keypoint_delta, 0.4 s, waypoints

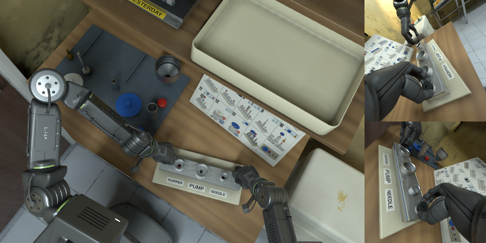R 258 1159 195, 0 100 -1, -46 1 89, 19, tips 13 26 103, 20 57 106, 6 57 105, -8 34 52, -18 33 47. L -6 1159 263, -2 100 0, -100 -2 6, 17, tips 14 -25 104, 20 -54 105, 5 -56 105, -8 -34 52, -17 -33 47. Base. Camera 1251, 5 94 33, 100 -5 0

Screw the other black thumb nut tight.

R500499500480500512521499491t502518493i498488497m500490496r500500497l500500497 L499500501524500511485499488t501482494i498512497m500513495r500500497l500500497 B500500500
